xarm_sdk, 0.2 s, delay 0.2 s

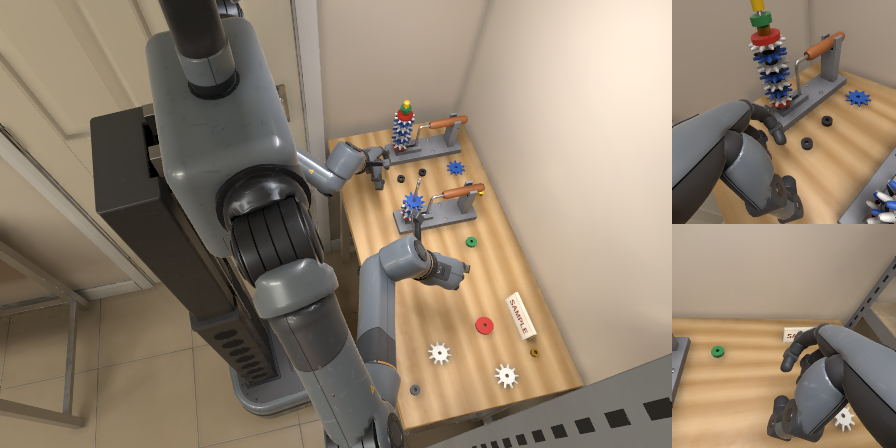R 413 -156 159, 12 37 -92, 82 -57 -12, 17, tips 17 23 108, 26 69 109, 6 44 75, -13 40 66. L 402 168 90, 33 -25 -91, -44 -89 8, 24, tips 17 -18 107, 26 -73 109, 6 -44 75, -13 -40 67. Base. Camera 72 -495 1129, 13 47 -87, 95 -30 -2
right.set_servo_cartesian([413.3, -155.7, 159.3, -172.5, -22.1, 52.5])
right.set_gripper_position(146)
right.move_thumb(16.8, 23.2, 107.6)
right.move_index(26.0, 68.7, 108.9)
right.move_middle(5.6, 43.8, 74.7)
right.move_ring(-13.1, 40.2, 66.4)
left.set_servo_cartesian([402.3, 167.9, 89.8, 174.7, -24.1, -24.2])
left.set_gripper_position(210)
left.move_thumb(17.1, -18.5, 107.5)
left.move_index(26.4, -73.2, 108.8)
left.move_middle(5.6, -44.2, 74.8)
left.move_ring(-13.1, -40.2, 67.1)
base.move(0.0, 0.0, 0.0)

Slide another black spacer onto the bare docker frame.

right.set_servo_cartesian([413.8, -155.5, 159.2, -172.5, -22.0, 52.5])
right.set_gripper_position(147)
right.move_thumb(16.9, 23.2, 107.6)
right.move_index(25.5, 68.9, 108.9)
right.move_middle(5.6, 43.8, 74.2)
right.move_ring(-13.2, 40.2, 66.5)
left.set_servo_cartesian([452.2, 200.8, 51.2, 173.2, -23.8, -9.6])
left.set_gripper_position(163)
left.move_thumb(17.2, -20.3, 107.4)
left.move_index(26.2, -69.8, 108.9)
left.move_middle(5.6, -43.2, 74.9)
left.move_ring(-13.1, -40.2, 66.1)
base.move(-0.1, 0.0, 0.0)
